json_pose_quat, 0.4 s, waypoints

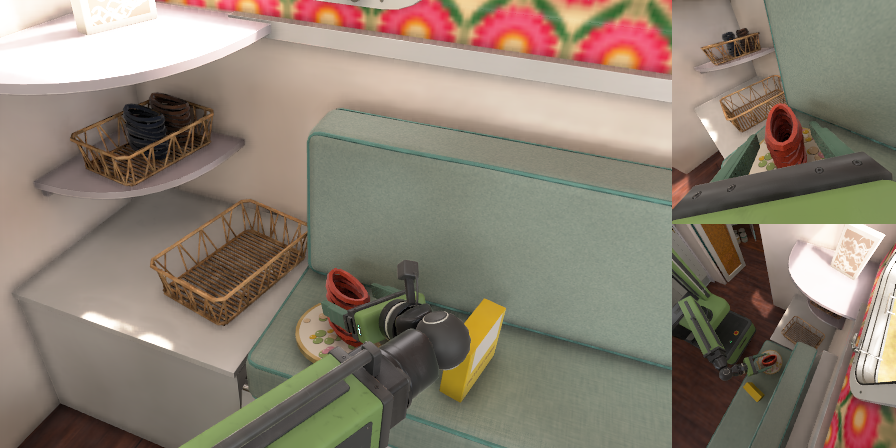R 672 -73 161, 57 68 -46, 77 -64 0, 85. Camera -13 -311 836, 76 30 -58, 38 -92 2
{"arm": {"position": [0.672, -0.073, 0.161], "rotation": [0.221, -0.773, -0.365, -0.470], "gripper": 0.085}}

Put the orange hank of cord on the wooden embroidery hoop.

{"arm": {"position": [0.685, -0.057, 0.219], "rotation": [0.263, -0.711, -0.337, -0.558]}}
